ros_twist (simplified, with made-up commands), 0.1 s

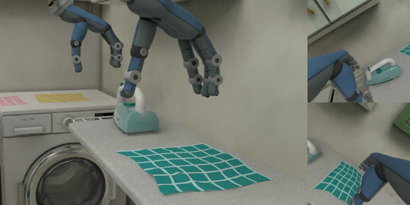R 719 -217 1081, 0 0 -100, 100 0 0, 154, tips 26 -17 196, 37 167 199, 7 168 200, -22 168 194. L 722 330 1093, 11 -7 -99, -99 0 -11, 116, tips 27 -4 198, 37 -145 200, 7 -146 200, -22 -147 194. Camera 348 -928 1189, 42 89 -18, 90 -43 3

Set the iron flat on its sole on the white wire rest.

right_twist: {linear: {x: 0.000, y: 0.000, z: 0.000}, angular: {x: 0.00, y: 0.00, z: 0.00}}
right_gripper: {position: 0.154}
right_thumb: {thumb_x: 0.000, thumb_y: 0.000, thumb_z: 0.000}
right_index: {index_x: 0.000, index_y: 0.000, index_z: 0.000}
right_middle: {middle_x: 0.000, middle_y: 0.000, middle_z: 0.000}
right_ring: {ring_x: 0.000, ring_y: 0.000, ring_z: 0.000}
left_twist: {linear: {x: 0.112, y: -0.166, z: -0.008}, angular: {x: -0.26, y: -0.29, z: 0.00}}
left_gripper: {position: 0.110}
left_thumb: {thumb_x: 0.000, thumb_y: -0.049, thumb_z: -0.002}
left_index: {index_x: 0.000, index_y: 0.031, index_z: 0.000}
left_middle: {middle_x: 0.000, middle_y: 0.000, middle_z: 0.000}
left_ring: {ring_x: 0.000, ring_y: 0.000, ring_z: 0.000}
